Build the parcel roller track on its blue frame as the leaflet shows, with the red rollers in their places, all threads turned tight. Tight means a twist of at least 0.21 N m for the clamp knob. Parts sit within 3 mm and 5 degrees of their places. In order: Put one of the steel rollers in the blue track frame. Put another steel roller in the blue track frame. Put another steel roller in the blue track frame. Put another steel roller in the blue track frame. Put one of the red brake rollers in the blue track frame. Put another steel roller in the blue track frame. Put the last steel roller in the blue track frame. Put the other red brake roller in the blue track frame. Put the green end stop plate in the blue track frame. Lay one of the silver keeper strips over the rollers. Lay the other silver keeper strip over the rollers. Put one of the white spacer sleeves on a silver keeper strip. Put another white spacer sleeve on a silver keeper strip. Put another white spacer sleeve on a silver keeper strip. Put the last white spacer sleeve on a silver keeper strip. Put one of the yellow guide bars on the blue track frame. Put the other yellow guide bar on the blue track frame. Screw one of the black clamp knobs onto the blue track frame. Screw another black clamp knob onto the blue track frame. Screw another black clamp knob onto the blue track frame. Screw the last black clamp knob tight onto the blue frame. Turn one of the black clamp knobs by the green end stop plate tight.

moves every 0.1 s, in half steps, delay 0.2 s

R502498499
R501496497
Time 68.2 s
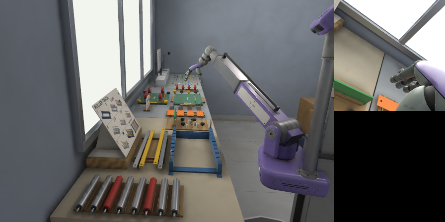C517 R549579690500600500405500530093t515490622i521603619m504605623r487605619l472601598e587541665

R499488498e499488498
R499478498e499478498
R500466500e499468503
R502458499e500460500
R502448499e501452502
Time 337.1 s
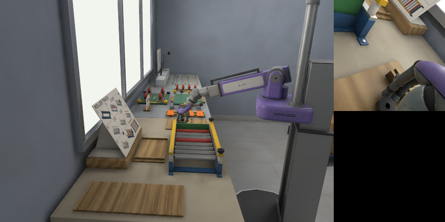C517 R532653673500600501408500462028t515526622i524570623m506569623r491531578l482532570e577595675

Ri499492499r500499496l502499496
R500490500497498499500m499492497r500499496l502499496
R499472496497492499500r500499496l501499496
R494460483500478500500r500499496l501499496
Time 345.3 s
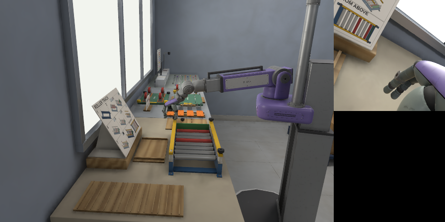C517 R506627630500600501411500546054t517510623i524578623m506578623r491532578l482532570e557574621

R538500539
R552500513t491498500
R550502486t490492501
R534502464t493489501
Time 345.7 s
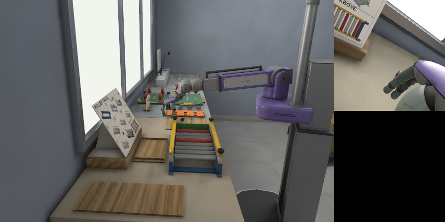C517 R506627638500600500411500546038t522526620i524578623m506578623r491532578l482532570e557573628

R513500455t498487502
R489500459t503489502
R472500470t507494501
R460500489t509498501
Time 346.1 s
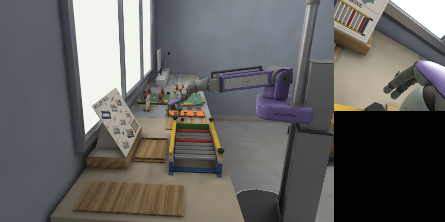C517 R512627634500600500411500546045t506518621i524578623m506578623r491532578l482532570e564574624

R455500510t510503500
R466500534t506506499
R484500549t501508499
R514500550t497508499
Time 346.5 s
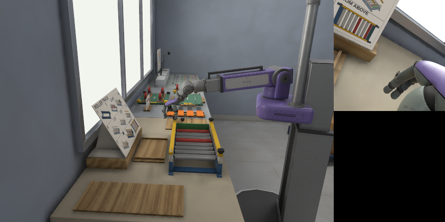C517 R506627630500600500411500546055t517508623i524578623m506578623r491532578l482532570e557574622

R538500539t494505499
R552500513t492499500
R550502486t490492501
R534502464t492488502
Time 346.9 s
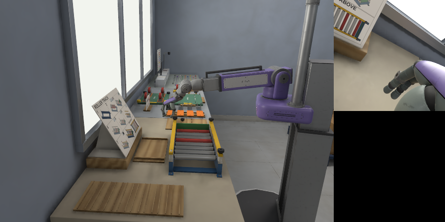C517 R506627638500600500411500547038t523525620i524578623m506578623r491532578l482532570e557574629

R513502455t497485502
R488500457t502487502
R471500468t507493501
R460500489t510499501
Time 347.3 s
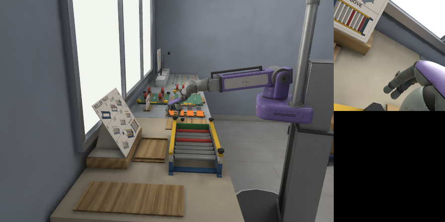C517 R512628634500600500411500546045t506518620i524578623m506578623r491532578l482532570e564574625

R455500510t510504500
R466500534t506508499
R484500549t501509498
R514498550t497507498
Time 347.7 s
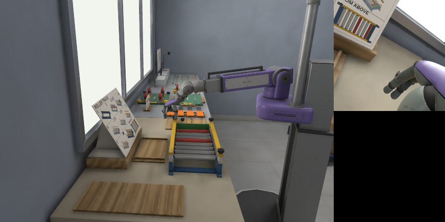C517 R506628630500600500411500546054t517509623i524578623m506578623r491532578l482532570e557574622

R540500538t494504499
R551500511t492499500
R549502484t492494501
R534502464t494490502
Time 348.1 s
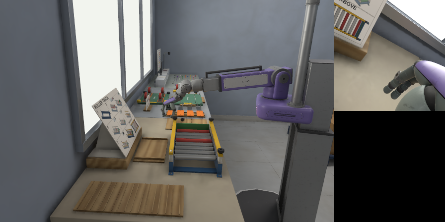C517 R506627638500600500411500546038t522525619i524578623m506578623r491532578l482532570e557574629

R514502456t499487503
R489502459t503485503
R473500463t510483504
R469500473t518483504
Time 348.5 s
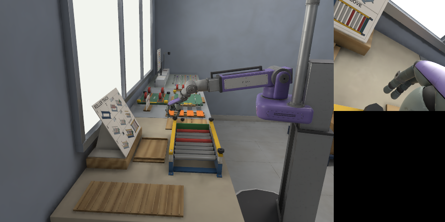C517 R512628635500600500411500546034t504529617i524578623m506578623r491532578l482532570e563574625

R471500479t527487504
R484502474t533492504
R500502466t538499504
R535508480t540500504
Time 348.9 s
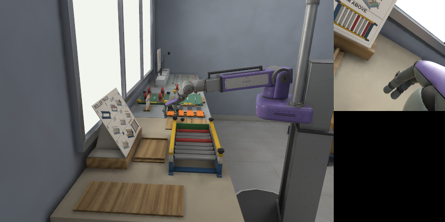C517 R507627632501600501410500545049t488515616i524578623m506578623r491532578l482532570e558574623

R559510499t543501503
R551512505t538497504
Rt513499501
Rt492501502
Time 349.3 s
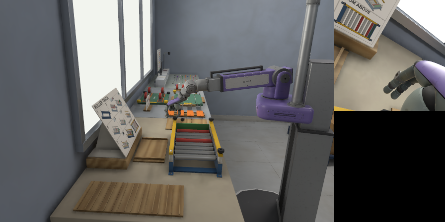C517 R513627629501600500410501544047t514516619i524578623m506578623r491532578l482532570e564573621

Rt487502502
hold
hold
Rt498501500
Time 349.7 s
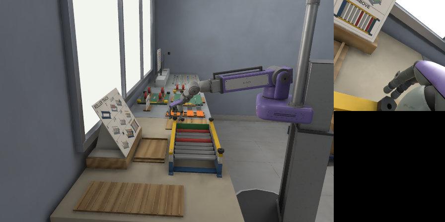C517 R515628630500600500411500546048t520516622i524578623m506578623r491532578l482532570e567575622

R501498504
hold
hold
hold
